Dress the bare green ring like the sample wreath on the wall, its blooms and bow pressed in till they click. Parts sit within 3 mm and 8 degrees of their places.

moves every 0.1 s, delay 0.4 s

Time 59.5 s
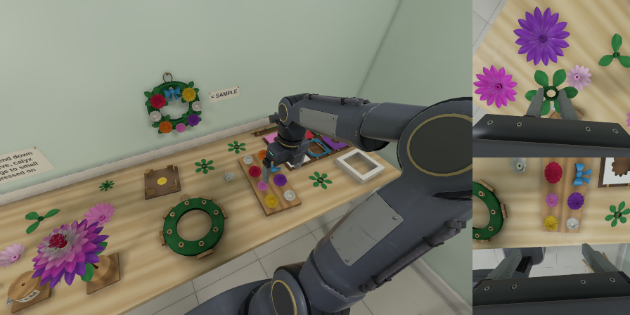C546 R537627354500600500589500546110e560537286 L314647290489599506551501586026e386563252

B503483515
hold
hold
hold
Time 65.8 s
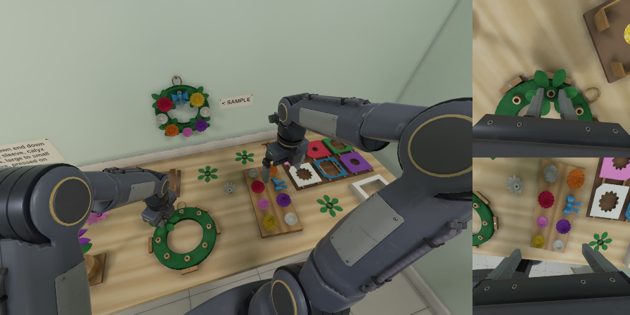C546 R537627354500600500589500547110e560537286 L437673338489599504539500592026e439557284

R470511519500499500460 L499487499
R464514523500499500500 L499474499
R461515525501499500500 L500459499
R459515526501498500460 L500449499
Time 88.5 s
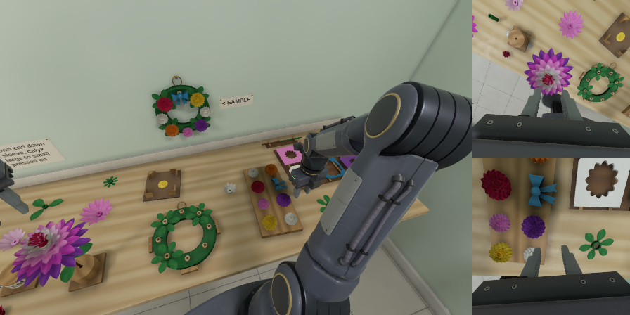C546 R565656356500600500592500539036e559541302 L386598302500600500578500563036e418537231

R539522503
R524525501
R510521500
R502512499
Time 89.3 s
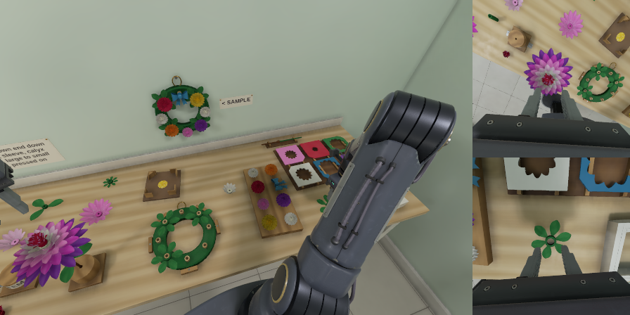C546 R593667358500600500592500538036e566550313 L386598302500600500578500563036e418537231

hold
hold
R499499499
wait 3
R500506499
R500514499
R500520499
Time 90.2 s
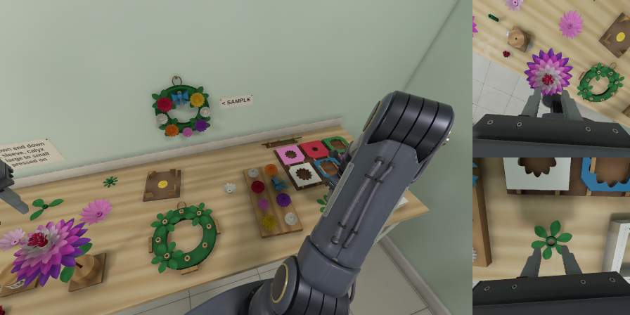C546 R592668358500600500593500538036e566550313 L386598302500600500578500563036e418537231

R500521499
R500518499
R500513499
R500506499
hold
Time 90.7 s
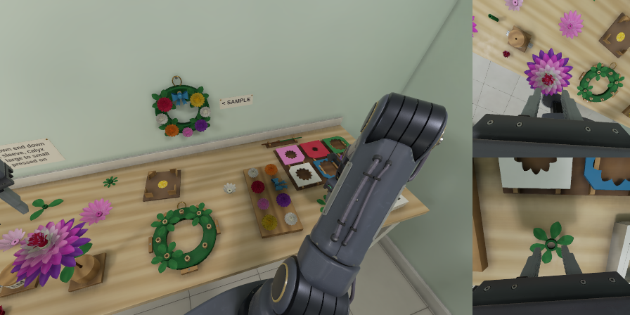C546 R592673358500600500593500538036e567553316 L386598302500600500578500563036e418537231

R500499499
R500499499500500500487
hold
hold
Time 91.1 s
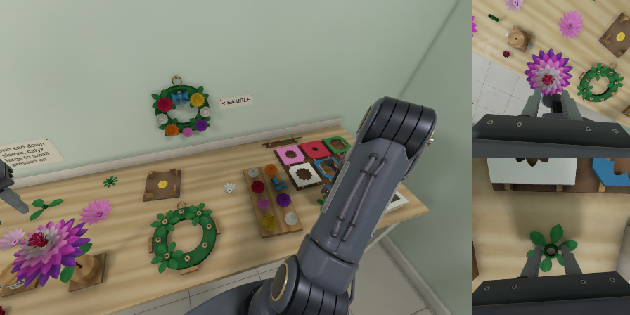C546 R592679358500600500592500538036e569556320 L386598302500600500578500563036e418537230

hold
hold
hold
hold
hold
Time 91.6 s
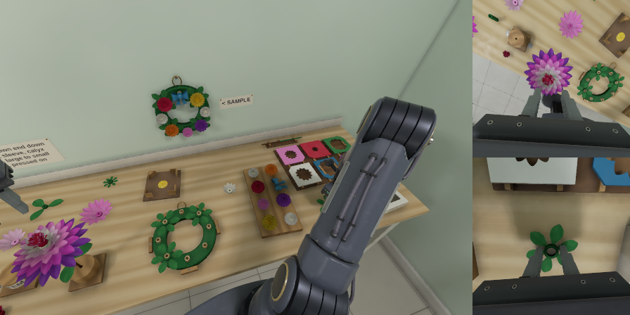C546 R592679358500600500592500538026e569556320 L386598302500600500578500563036e418537231

R500488499
R500475499
R496461498
R490456495
R476461491500501500500
R463473486500503500500
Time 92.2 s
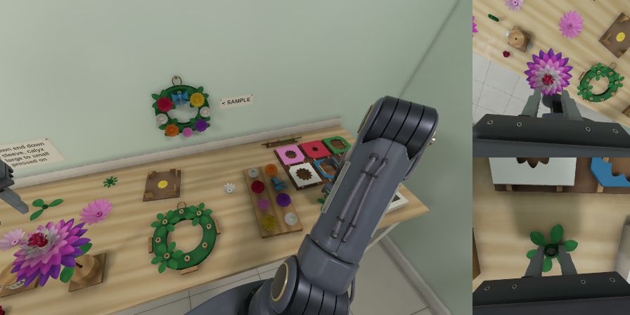C546 R592674358500600500593500538026e568554317 L386598302500600500578500563036e418537230

R454486483500504500500
R450495481500504500500
R449500481500504500500
R449500481500504501500
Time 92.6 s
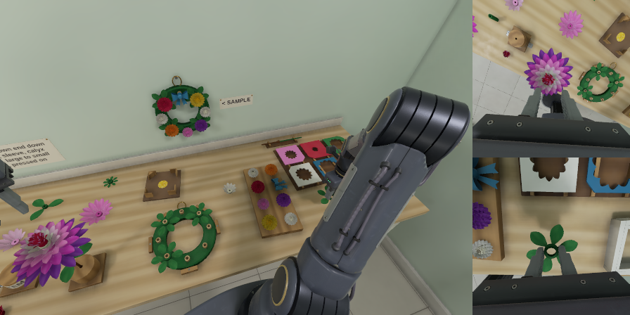C546 R586660356500600500593500537026e564546308 L386598302500600500578500563036e418537231

R449499481500503501500
R448499481500504500500
R449499481500504500500
R450499482500504501500
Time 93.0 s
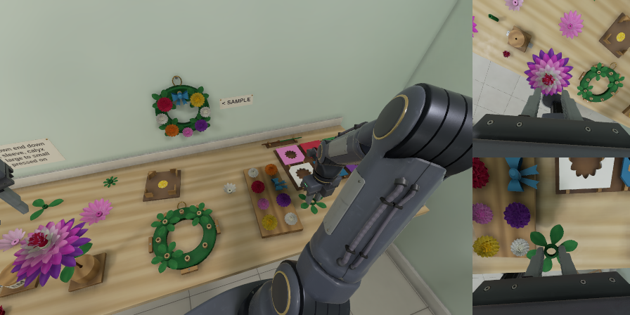C546 R565658349501600500595499531026e560540299 L386598302500600500578500563036e418537231

R449500482499504501500
R448500481499504500500
R449500481500504500500
R450499481500504501500
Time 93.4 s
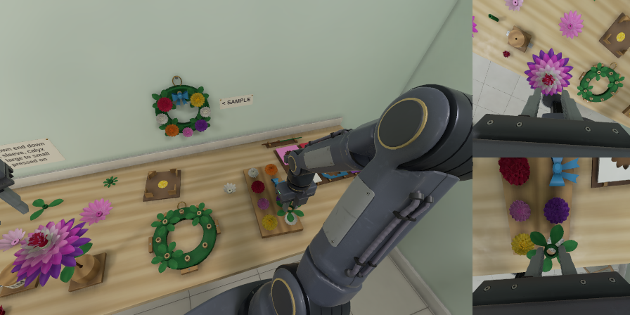C546 R542658341501600501597499526026e557538294 L386598302500600500578500563036e418537231

R449499481500504501500
R448500481500504501500
R449500482500504501500
R450499482500504501500
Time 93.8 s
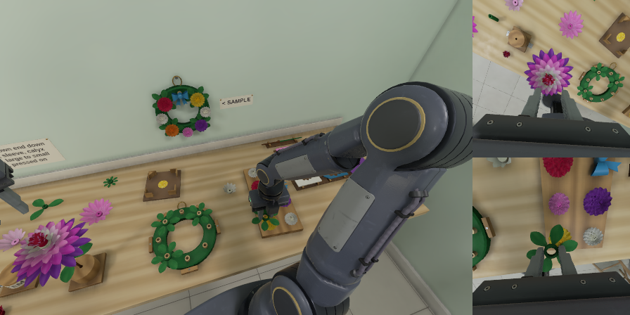C546 R523658334501600500598499521026e554538296 L386598302500600500578500563036e418537231

R450500481500504501500e469504514
R449501481500504500500
R453507483500504500500
R459513485500503501500
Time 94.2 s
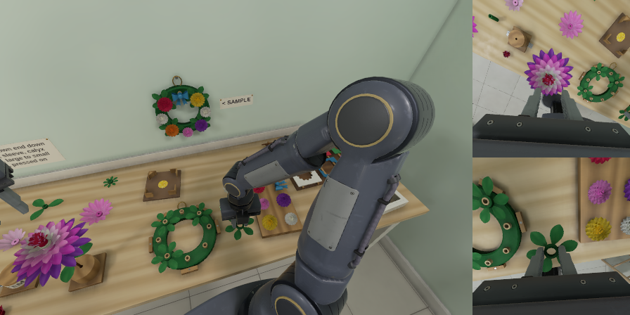C546 R502658327501600500599499516026e545538302 L386598302500600500578500563036e418537231

R473517490500502501500
R486517495
R496511498
hold
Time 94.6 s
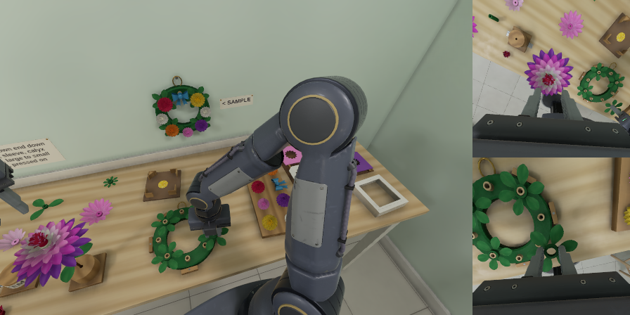C546 R481660320501600500599499511026e530540307 L386598302500600500578500563036e418537231

hold
hold
hold
hold
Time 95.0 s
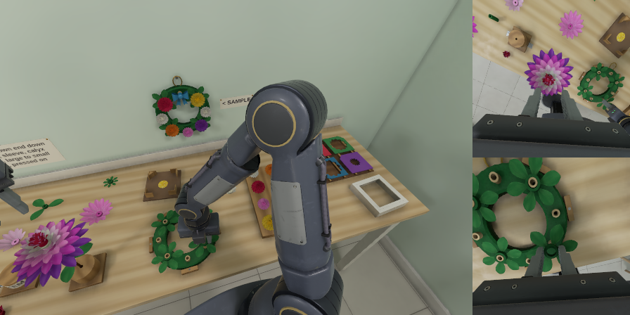C546 R475666318500600500600500509026e519543310 L386598302500600500578500563036e418537231

R502500500
hold
R502500500
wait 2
R500505499
R500511499
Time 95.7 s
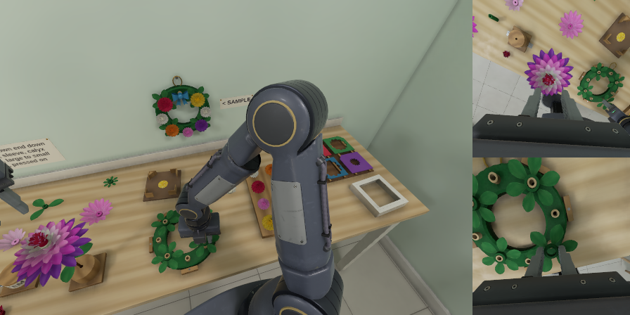C546 R476666318500600500600500509026e519543310 L386598302500600500578500563036e418537231

R501514499
R501513499499500501500
R501511499
R501509500
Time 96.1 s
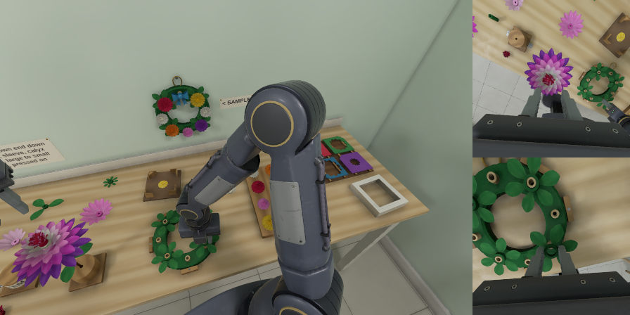C546 R476668318500600500600500509026e519543310 L386598302500600500578500563036e418537231

R501506500
hold
hold
R500499499
